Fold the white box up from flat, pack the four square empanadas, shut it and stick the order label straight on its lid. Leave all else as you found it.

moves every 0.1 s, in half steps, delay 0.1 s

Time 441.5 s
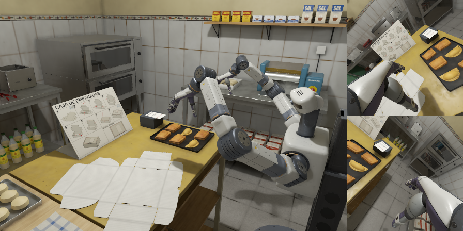C522 R580614636500600500414500551096t515488623i521606624m504606625r487607622l472604602e667614639 L513606522500600500586500449096t515512623i521394624m504394625r487393622l472396602e556607447

hold
R500496500 L500496500
R500488500e500488500 L500486500e500488500
R500474500e500474500 L500474500e500474498
R500462500e500462500 L502462500e500462500
R500452500e499456498 L502454500e501456502
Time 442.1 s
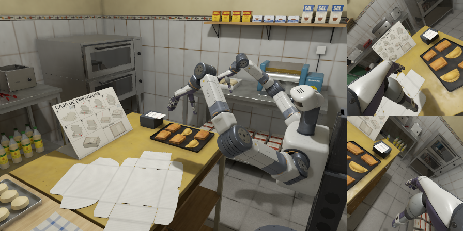C522 R580609636500600500414500551096t515488623i521606624m504606625r487607622l472604602e667609639 L513601523500600500586500449096t515512623i521394624m504394625r487393622l472396602e556602448

R500448500e497454497 L500448500e501454504
R500452500e499454498 L500452500e501454504
R500460500e500458500 L500458500e500458500
R500460500e502460500 L500462500e500460498
R500460500e500460500 L498460500e500460500
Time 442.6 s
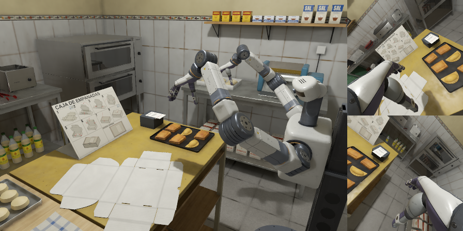C522 R580597637500600500414500551096t515488623i521606624m504606625r487607622l472604602e667597639 L514588523500600500586500449096t515512623i521394624m504394625r487393622l472396602e556591448

R500458498e500460500 L498458500e500460502
R500462500e500460500 L500462500e498462500
R500462500e500460500 L502462500e499460498
R500458500e500458500 L500458500e500458498
R500458500e500458500 L500458500e500458500
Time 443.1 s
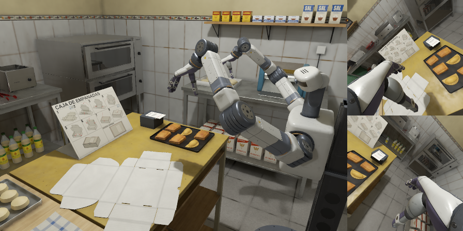C522 R580586636500600500414500551096t515488623i521606624m504606625r487607622l472604602e667586639 L513577523500600500586500449096t515512623i521394624m504394625r487393622l472396602e556580448

R500460500e500460500 L500460500e500458500
R500460500e500460500 L500462500e500460500
R500460500e502460500 L500460500e500460498
R500468500e503464503 L500468500e497464495
R500482500e505476505 L500482500e498476493
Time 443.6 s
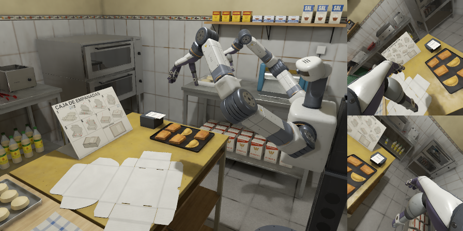C522 R580575636500600500414500551096t515488623i521606624m504606625r487607622l472604602e667575639 L513567522500600500586500449096t515512623i521394624m504394625r487393622l472396602e556569448

hold
hold
hold
hold
hold
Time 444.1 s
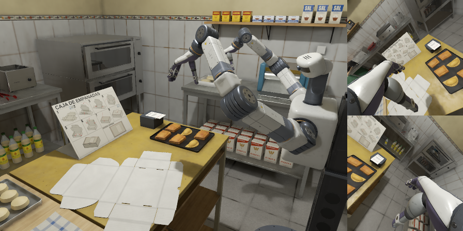C522 R580575636500600500414500551096t515488623i521606624m504606625r487607622l472604602e667574639 L513567523500600500586500449096t515512623i521394624m504394625r487393622l472396602e556568447

B500500501
B501500507
B502500517
B503500528
B504500538
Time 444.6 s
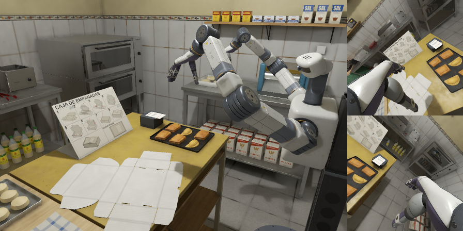C522 R574575633500600500412500547096t515488623i521606624m504606625r487607622l472604602e661574639 L512566516500600500588500453096t515512623i521394624m504394625r487393622l472396602e558568443

R499500498 B505500547
B506499554
B507499562
B508499568
B508498573
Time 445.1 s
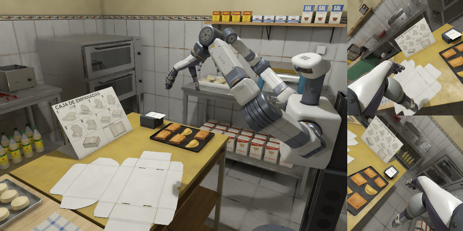C522 R547575612500600500404500528096t515488623i521606624m504606625r487607622l472604602e631574637 L511566485500600500596500472096t515512623i521394624m504394625r487393622l472396602e571568423

B509498578
B509497581
B509496583
B509496582
B509496581
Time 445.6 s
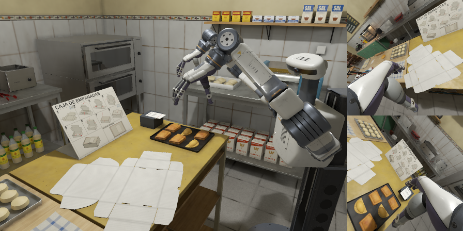C522 R518575575500600500400500498096t515488623i521606624m504606625r487607622l472604602e590574623 L521566443500600500600500502096t515512623i521394624m504394625r487393622l472396602e597568402

B508495578
B507495574
B506495568
B505495562
B505496555
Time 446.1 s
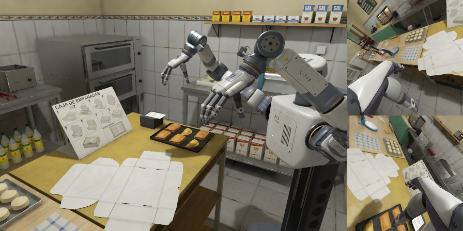C522 R503575537500600500404500472096t515488623i521606624m504606625r487607622l472604602e560574603 L541566411500600500596500528096t515512623i521394624m504394625r487393622l472396602e625568391

B504497547
B502497538
B501497528
B501498518
hold
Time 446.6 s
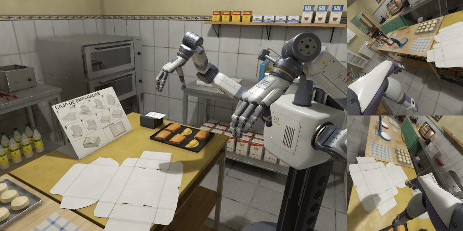C522 R500575518500600500408500460096t515488623i521606624m504606625r487607622l472604602e547574591 L554566398500600500591500540096t515512623i521394624m504394625r487393622l472396602e639568389

hold
hold
hold
hold
hold
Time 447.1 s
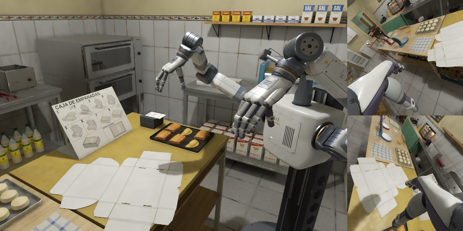C522 R499575518500600500408500460096t515488623i521606624m504606625r487607622l472604602e547574591 L554566398500600500591500541096t515512623i521394624m504394625r487393622l472396602e639568389

hold
hold
L496504499
L486512499498500501500
L467528498495502505500
L449544498494502507500e478528491
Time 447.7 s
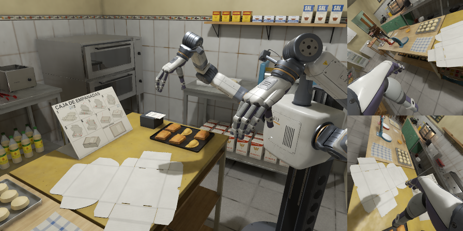C522 R499575518500600500408500460096t515488623i521606624m504606625r487607622l472604602e547574591 L551568397499600499591501540096t515512623i521394624m504394625r487393622l472396602e638569388

L433560498493504511500e468540488
L423572502491506512500e466548488
L416586509490510516500e462556487
L412594516490514518500e462564487
L412604526491516520500e464574487
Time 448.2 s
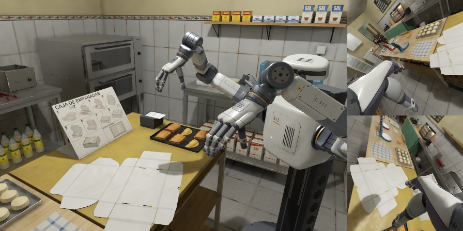C522 R499575518500600500408500460096t515488623i521606624m504606625r487607622l472604602e547574590 L532587398488599491593514534096t515512623i521394624m504394625r487393622l472396602e629583385

L417608538491520522500e464580489
L425610548492524523500e469586491
L437608559496526526500e475592492
L449604568498526526500e487592493
Re500502500 L464594572500528525500e490586498
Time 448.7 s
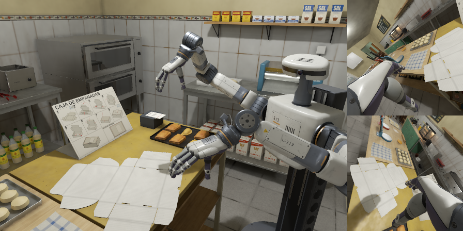C522 R499575518500600500408500460096t515488623i521606624m504606625r487607622l472604602e547574591 L511615410466593490593535513096t515512623i521394624m504394625r487393622l472396602e621605383

Re500500500 L476586574503528523500e494584501
L487570573505526522500e500576502
L496562567504524517500e501566504
L502550560505520515500e503556505
L503536548505516514500e505544503
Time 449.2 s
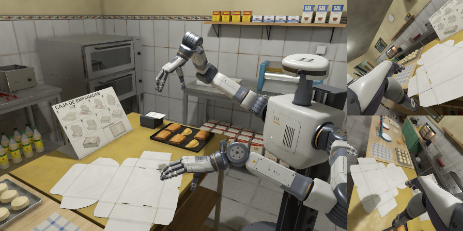C522 R499575518500600500408500460096t515488623i521606624m504606625r487607622l472604602e547574591 L505634429448585502585552493096t515512623i521394624m504394625r487393622l472396602e621624384

L504526534504512509500e503530503
L504516519503508505500e503522503
L502506509e502508500
Le500502500
hold
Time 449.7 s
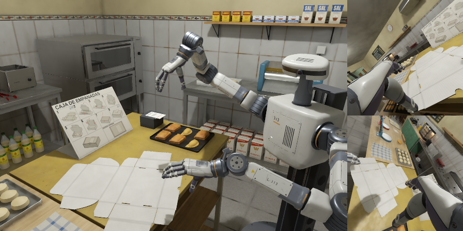C522 R499575518500600500408500460096t515488623i521606624m504606625r487607622l472604602e547574590 L506639436443582508581558488096t515512623i521394624m504394625r487393622l472396602e622629384

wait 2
R500500498
R501504494497500497500
R503508488494502492500
R502512484489504487500
R504516476485504484500
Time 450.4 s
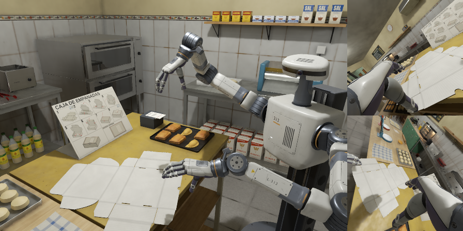C522 R500576516504600497408502460096t515488623i521606624m504606625r487607622l472604602e546575590 L506639436443582508581557488096t515512623i521394624m504394625r487393622l472396602e621629384

R505520470482506479500
R508522465479508475500
R512522460474510469500
R513522454471512464500
R514522450471514458500
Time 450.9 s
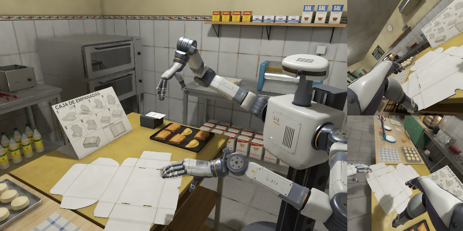C522 R503581506525594477408516465096t515488623i521606624m504606625r487607622l472604602e543580587 L506639436443582508581557488096t515512623i521394624m504394625r487393622l472396602e621629384

R514522448468516451500
R514520448468518445500
R513516446467520439500
R511512445469524431500
R509508447471526423500
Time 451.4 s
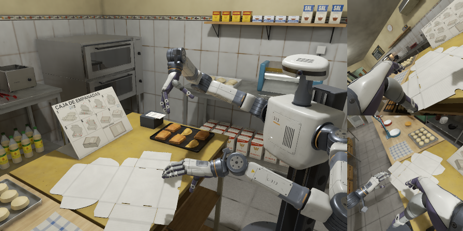C522 R508585491559561446419551470096t515488623i521606624m504606625r487607622l472604602e538589582 L506639436443582508581557488096t515512623i521394624m504394625r487393622l472396602e621629384

R503502451470526417500
R495500453472526409500
R488496456474526401500
R482494457474524395500e487558485
R478492456472520393500e491560487
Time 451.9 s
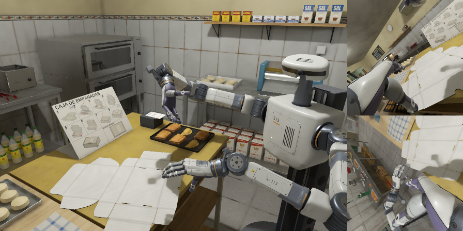C522 R507581475560481423483592464096t515488623i521606624m504606625r487607622l472604602e534603577 L506639436443582508581557488096t515512623i521394624m504394625r487393622l472396602e621629384

R476492453473518397500e494558490
R475496449472516403500e498552493
R474504446474516403500e499550496
R469518449478518402500e502550500
R460538451486520404500e502548499
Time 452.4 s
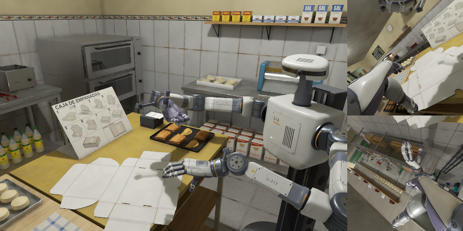C522 R499579464510432427547567443096t515488623i521606624m504606625r487607622l472604602e533617575 L506639436443582508581557488096t515512623i521394624m504394625r487393622l472396602e622629384

R451554455493524410500e500540492
R443566454499528418500e500526490
R439568455506534433500e500516484
R438560458514540452500e497502477
R437552464520546468500e496486474
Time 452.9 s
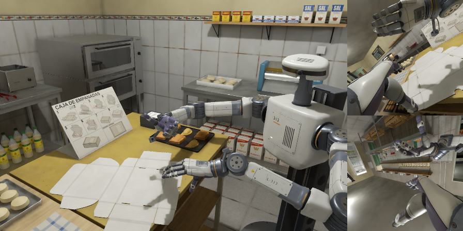C522 R479596451439450438561521424096t515488623i521606624m504606625r487607622l472604602e533623571 L506639436443582508581557488096t515512623i521394624m504394625r487393622l472396602e622629384

R436546474526548477500
R440546484529550482500
R446542495530550485500
R453542507530550487500
R460540519532550487500e498474467
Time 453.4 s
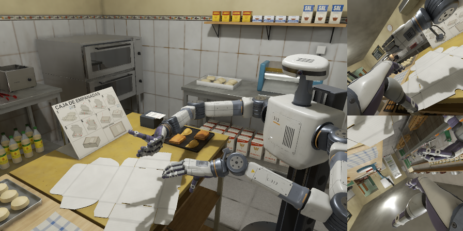C522 R464609448412475460531531410096t515488623i521606624m504606625r487607622l472604602e532616562 L506639436443582508581557488096t515512623i521394624m504394625r487393622l472396602e621629384

R469538528531548489500e497472468
R475532535533548489500e502470467
R482530543532548487500e502472467
R485532556527550480500e502472467
R485544572517552465500e503474478
